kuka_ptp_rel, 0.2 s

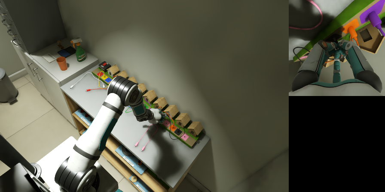R joints -11 55 105 39 -29 -24, 710 52 64, 69 -18 -70, 70 -4 71, 11, tips 0 -14 146, 12 -4 147, 7 11 147, -8 11 146, -13 -4 147. Torso joints 774. Base. Camera 16 -319 1203, 51 39 -77, 66 -75 6

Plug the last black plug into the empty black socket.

PTP_REL {A1 -0.97, A2 2.17, A3 1.59, A4 -4.45, A5 -8.66, A6 5.88}
GRIP(0.0)
